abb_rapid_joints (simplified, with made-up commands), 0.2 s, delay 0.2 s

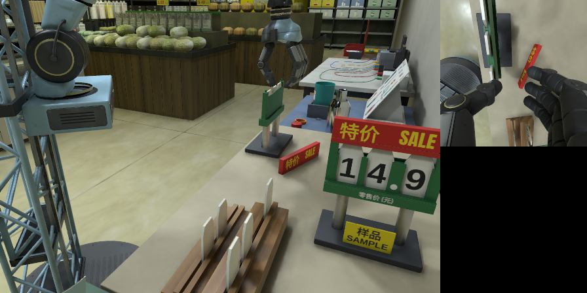R joints 3 22 -3 107 -4 46 43, 688 -76 258, 7 -8 -99, 69 -71 11, 39, tips 0 -32 176, 30 31 178, 0 30 178, -30 31 178. Torso joints 507. Camera 228 -975 466, 25 88 -40, 96 -28 0
MoveAbsJ [3.0,22.1,-2.7,107.4,-4.0,46.0,43.0], v10, fine, tool0;
g_MoveTo 39.1;
Set_thumb [0.0,-32.5,175.8];
Set_index [30.3,31.0,177.9];
Set_middle [0.0,30.0,178.2];
Set_ring [-30.3,31.0,177.9];
Set_torso [506.5];

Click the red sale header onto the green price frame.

MoveAbsJ [5.4,31.0,-5.2,100.9,-2.1,44.1,45.9], v300, fine, tool0;
g_MoveTo 39.6;
Set_thumb [0.0,-32.6,175.8];
Set_index [30.3,31.3,178.0];
Set_middle [0.0,30.3,178.3];
Set_ring [-30.3,30.8,178.0];
